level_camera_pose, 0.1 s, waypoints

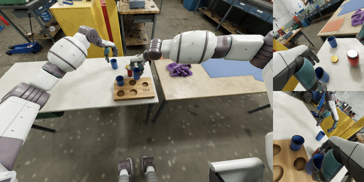R 3 511 524, 0 100 1, -72 0 69, 55, tips 22 18 153, 30 95 154, 5 91 155. L -208 490 667, 0 100 0, -51 0 -86, 80, tips 22 -7 153, 30 -108 155, 5 -108 154. Base. Camera 1444, 0 84 55, 100 0 0
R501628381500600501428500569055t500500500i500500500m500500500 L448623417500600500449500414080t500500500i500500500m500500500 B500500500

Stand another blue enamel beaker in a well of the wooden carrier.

R495629376501600501426500567040t501513498i500492499m500495499 L445628426500600500447500415080t499501500
